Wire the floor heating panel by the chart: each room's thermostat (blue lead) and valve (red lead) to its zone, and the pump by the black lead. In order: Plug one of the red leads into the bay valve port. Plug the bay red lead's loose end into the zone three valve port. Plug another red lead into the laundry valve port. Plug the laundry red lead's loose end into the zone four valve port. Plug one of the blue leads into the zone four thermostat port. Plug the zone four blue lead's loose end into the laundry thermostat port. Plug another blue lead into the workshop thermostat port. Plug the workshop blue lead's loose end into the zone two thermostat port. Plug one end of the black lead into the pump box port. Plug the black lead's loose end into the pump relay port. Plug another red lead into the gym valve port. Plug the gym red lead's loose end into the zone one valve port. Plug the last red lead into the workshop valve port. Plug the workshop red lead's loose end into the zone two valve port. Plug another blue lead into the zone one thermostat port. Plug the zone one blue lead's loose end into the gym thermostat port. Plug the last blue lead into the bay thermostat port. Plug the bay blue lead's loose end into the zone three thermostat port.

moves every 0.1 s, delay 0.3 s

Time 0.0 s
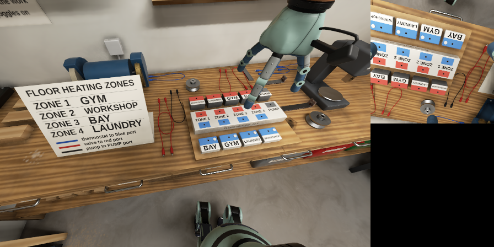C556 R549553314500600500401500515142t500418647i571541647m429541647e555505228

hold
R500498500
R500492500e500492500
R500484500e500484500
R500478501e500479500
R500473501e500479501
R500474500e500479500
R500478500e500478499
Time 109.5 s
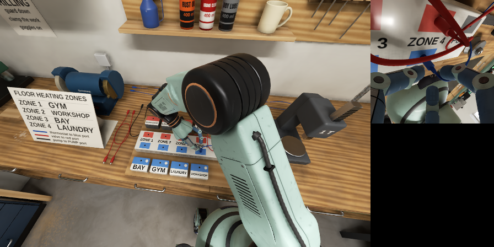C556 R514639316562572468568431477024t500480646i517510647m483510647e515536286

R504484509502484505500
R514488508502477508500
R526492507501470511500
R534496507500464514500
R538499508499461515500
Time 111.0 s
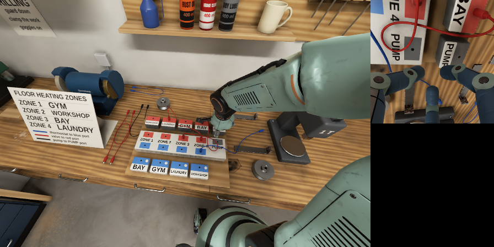C556 R544629332514597520541476588024t500480646i517510647m483510647e549510257

R533510512487460499500
R534510511487459496500
R533510511488459494500
R533510511489459493500
R532509510490460491500
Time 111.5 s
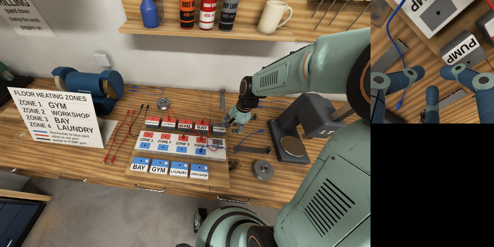C556 R561634337502600503473498596024t500480646i517510647m483510647e556515269

R533509509492460489500
R534508509494460487500
R534507508495460485500
R535507507497460484500
R533509507499463485500
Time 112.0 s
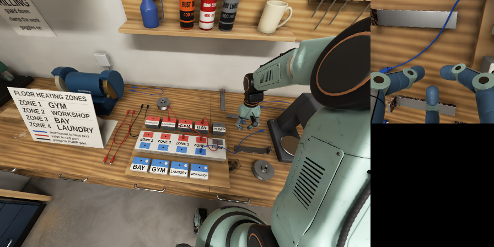C556 R580639342519598489416522550024t500480646i517510647m483510647e560523282

R529511506501467487500
R522513504502473490500
R515513503502480493500
R508512502502488496500
R503510501
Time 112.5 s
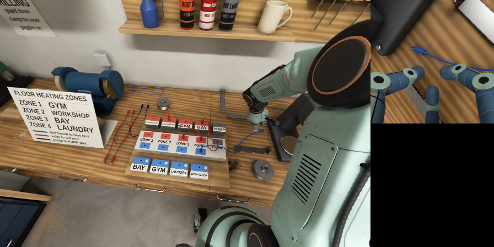C556 R599644346546589507412546487024t500480646i517510647m483510647e562525284

R500507500501498499500
hold
hold
hold
R504504501
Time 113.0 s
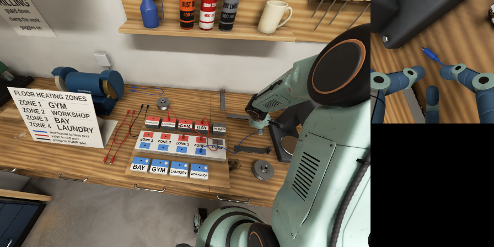C556 R604650348550585518420553471024t500480646i517510647m483510647e564526286

R509510502
R514517503
R517521504
R515522504
R510520503
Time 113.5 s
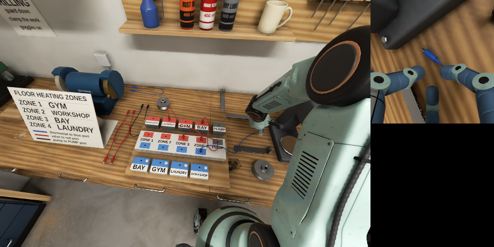C556 R606652348550585519421553471024t500480646i517510647m483510647e565528287

R504515502500500500500
R501511500
R500507499
R500505500
hold
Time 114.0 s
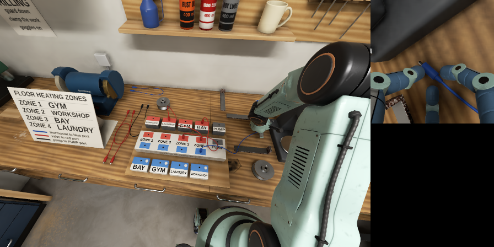C556 R612662350550585518420553471024t500480646i517510647m483510647e569535294

R501503500i500502501
Ri500503501m499503501
Rm499504501
Ri491497500m509497500
Ri486494494m515493493
Ri488495495m514494494
Ri491496495
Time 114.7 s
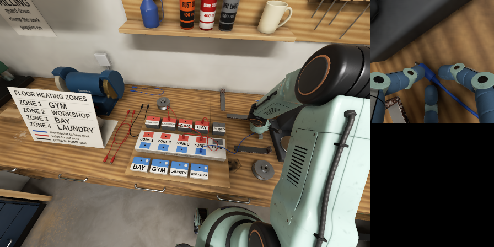C555 R612664350550585519421553471022t500480646i517508646m483508645e570536295

hold
Ri491498497m507499498
Rm508499497
hold
hold
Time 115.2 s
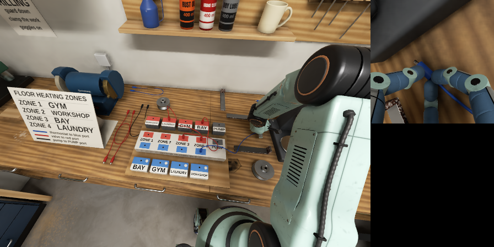C556 R612664350550585518421553471008t500480646i508503643m493502642e570537295

hold
R501495500
R501488500
R500480500
R499478500
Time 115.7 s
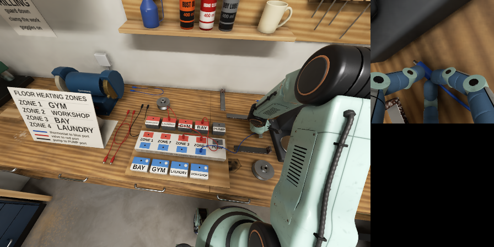C556 R612664350550585518421553471007t500480646i507502644m493502643e570536295

R500485500
hold
hold
hold
Rt500506500i490496493m511496493
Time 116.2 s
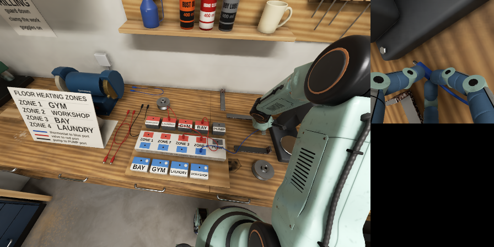C555 R612656350550585519421553471007t500480646i507502644m493502643e569531290

Ri485494489m516493489
hold
Rt500507499i485495490
Rt500509499m515496490
Rt500512497
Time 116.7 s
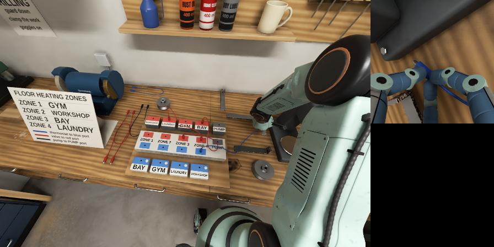C556 R613656350550585518420553471005t500483647i507501643m493501643e569531290

Rt500512496
hold
hold
hold
R499497501500501500500
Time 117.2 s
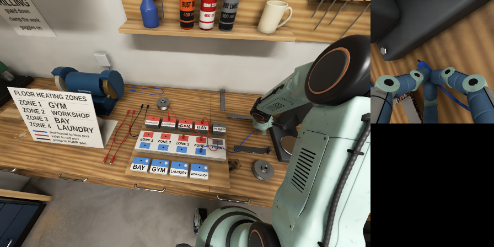C556 R613656350550585518420553471001t500489648i507501643m493502643e569531290

R497493501500503501500
R492489500499507503500
R487486499498512505500
R480482499498518508500
R473481499498523510500
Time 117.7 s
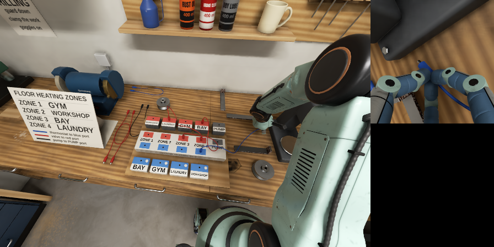C556 R612654350550585517420553472001t500489647i507502643m493502643e568530289

R468480498499528513500
R465480498500530515500
R465480497502531515500
R465481497503531514500
R465481496505531514500
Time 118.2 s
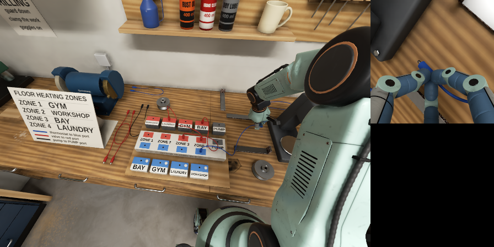C556 R600645348538592499408538503001t500489647i507502643m493502643e564527287

R465481496506531514500
R466480495508531513500
R467482495509530511500
R471484496508526509500
R477488497507521507500
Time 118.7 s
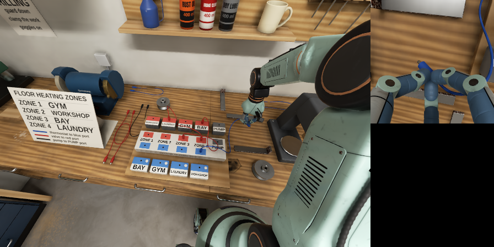C556 R579635346510599494418512556001t500489647i507502643m493502643e562522280

R484491498506515505500
R490494498504509503500
R495498498
R498499500500502501500
hold
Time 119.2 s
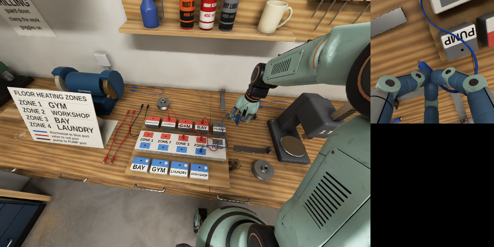C556 R565627345495600508449491585001t500489647i507502643m493502643e559515270

hold
B499500500
B493503500
B480507500
B466512501
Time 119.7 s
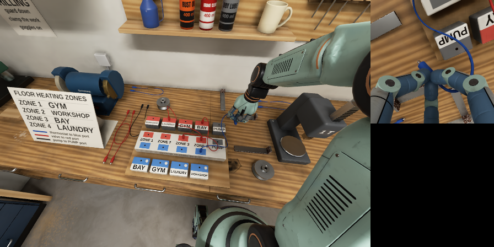C556 R563627345494599509453489588001t500489647i507502643m493502643e558515268

B455516501
B447519501
B444520501
B446520502
B451518501
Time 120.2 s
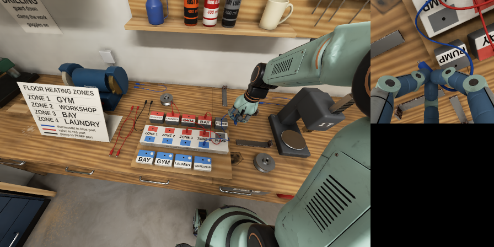C556 R563627345494599509453489588001t500489647i507502643m493502643e558515268

B460514501
B471510501
B486505500
R502502503
hold
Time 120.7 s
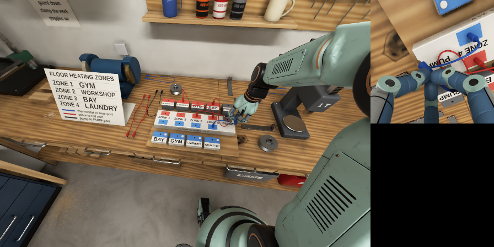C555 R564626345494599509453489587001t500489647i507502643m493502643e559515269

hold
hold
hold
hold
hold
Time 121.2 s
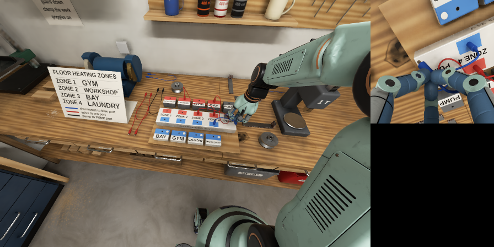C556 R563627345494599509453489587001t500489647i507502643m493502643e558515268

R497499500501503501500
R492497498503507501500
R486495496505512502500
R479493495507517503500
R472490494509522503500
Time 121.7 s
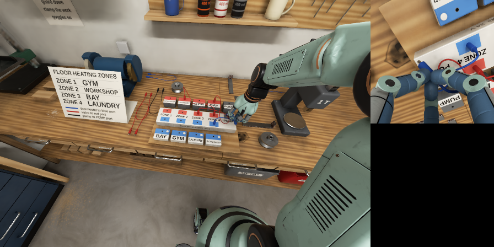C556 R563627345494599510454489588001t500489647i507502643m493502643e558514268

R468489493512526503500
R469491493512526501500
R470492494511525501500
R472495495510523500500
R473498495509522499500
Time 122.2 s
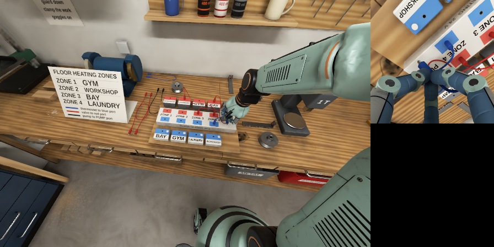C556 R551622343496596527487473595001t500489647i507502643m493502643e554510257

R474500495509521499500
R474501496510521498500
R471504496510524496500
R468506497511526494500
R467509498512527493500
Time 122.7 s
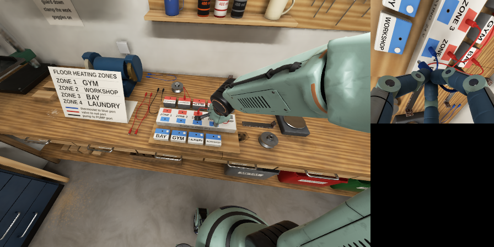C556 R536620341513589543526455586001t500489647i507502643m493502643e549508250

R469512498511525493500
R475516498508521494500
R482521498506516495500
R489526499503510496500
R495529500502505498500
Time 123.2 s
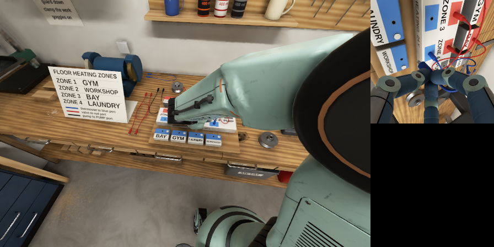C556 R520623339543577547553436556001t500489647i507502643m493502643e533514262

R499526500
R500521499
R500515499
R500510500
hold
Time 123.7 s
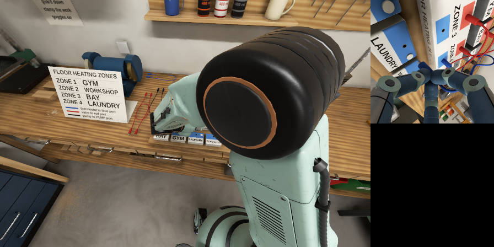C556 R515636339555571543558430542001t500489647i507502643m493502643e520524273

hold
hold
hold
R499503499
R499506499
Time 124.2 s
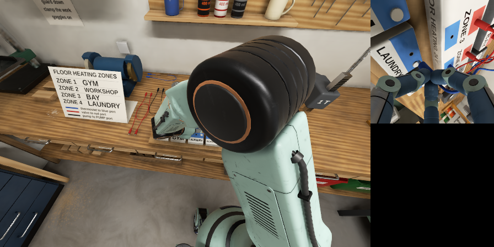C556 R515641339555572543558430542001t500489647i507502643m493502643e518526275

R499508499501500500500
R499509498502500500500
R499508498
R499506500
R500505500
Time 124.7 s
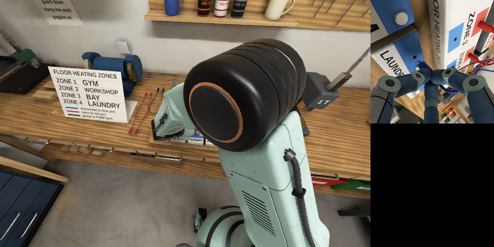C556 R514644338555571544558430541001t500489647i507502643m493502643e517527276

R500504500
hold
hold
hold
R501503500
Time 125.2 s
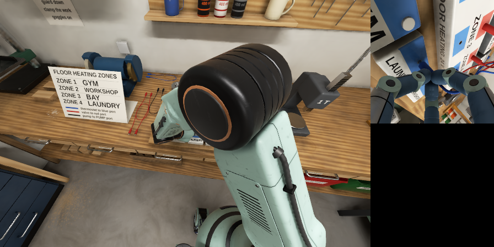C556 R514646338555571545558429541001t500490647i507503644m493503643e515529277

R501504500
R501506500
R500507500
R500507500
R500507500
R501507500499500500500
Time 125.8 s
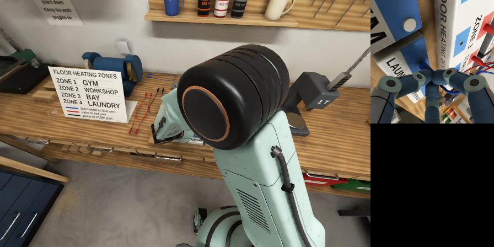C555 R514647338555570545558429541001t500491647i507504644m493504643e514530278

Rt500489500
Rt500489498
Rt500490498
Rt500497501
R501501500t500503502m515493490
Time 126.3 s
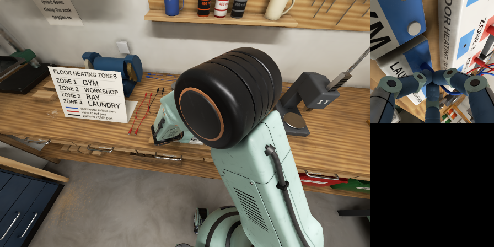C555 R514648338555570545557429541001t500491646i507504644m493505643e514531279

R501500500
R500499500
R500498499
hold
hold
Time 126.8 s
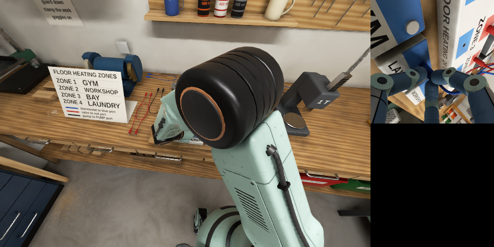C556 R514648338555570545557429541004t500484647i507502643m493503643e514530278

R499499500
hold
Rt500495500i504507502m495507503
Rt500494500i513512505m487512505
Ri515514505m485514505
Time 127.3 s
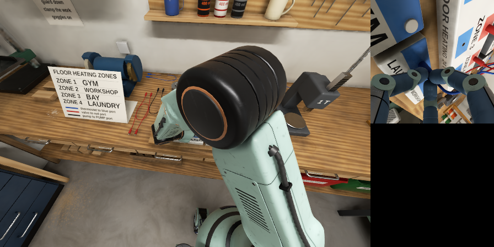C556 R514648338555571545558429541003t500485647i507500643m493501643e514530278

Rt500498500i510508503m490507503
Ri502501500m498500500
Ri498498499m502497499
hold
R500500499t500501500m501499500
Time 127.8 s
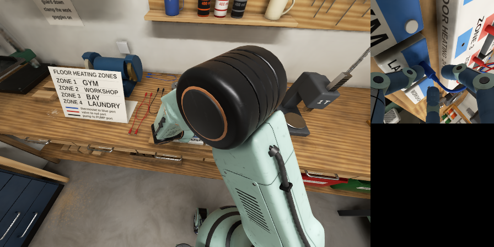C556 R514647338555571545558429541028t500480647i520512647m481513647e514530278

R499498498t500506498i493495497m507496497
R496495497t500502500i498498500m502499500
R493490494t500507497i491495496m509495496
R490485492t500499501i502501501m498501501
R487479489t500498501i502501501
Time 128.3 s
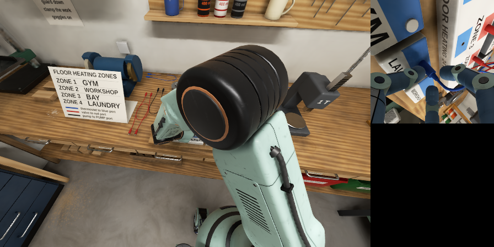C556 R514647337555571545558429541019t500483646i515509646m485509645e514530278

R485476488
R489476490499500500500i502501501m498501501
R496478495498500500500
R509481505496499500500
R522485514495498500500
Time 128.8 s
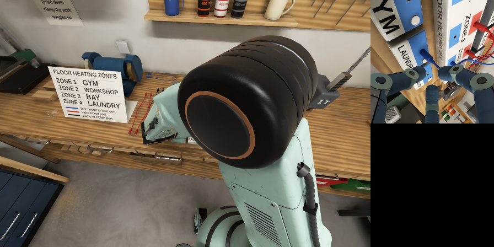C556 R507637332555571545558430541020t500482647i515509646m484509646e515525271

R536490523493498500500
R547494530491498501500
R552495535490498501500
R555495536490498500500
R554496535490498500500
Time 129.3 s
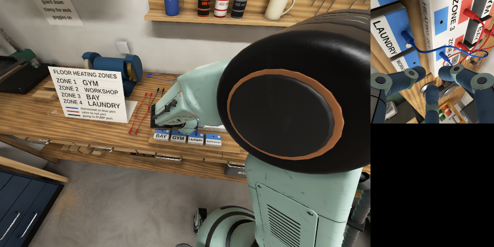C556 R518629338553575539557434550020t500482647i516509646m484509646e524519269

R552496535491498500500
R546496530492498500500
R537497524494499500500
R525498517496499500500
R515499511
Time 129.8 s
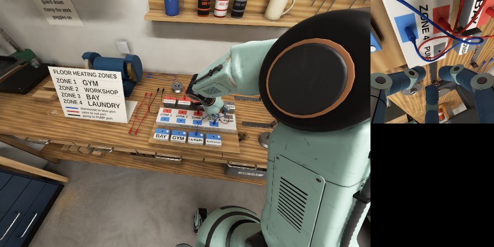C556 R547626357551582526556446563020t500482647i516509646m484509646e538520276

R507499505
R502500501500500499500
hold
hold
B501499500
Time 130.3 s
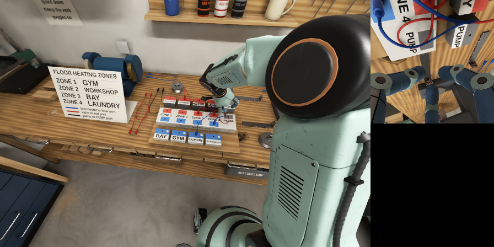C556 R558626363551583522555449566020t500482647i516509646m484509646e543522281

B507496500
B518491501
B530484501
B541478502
B549474502
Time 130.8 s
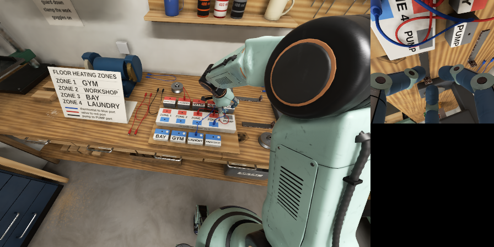C555 R558625363551583522555449566020t500482647i516509646m484509646e543523281

B553471502
B553471502
B552472502
B546475502
B538480502
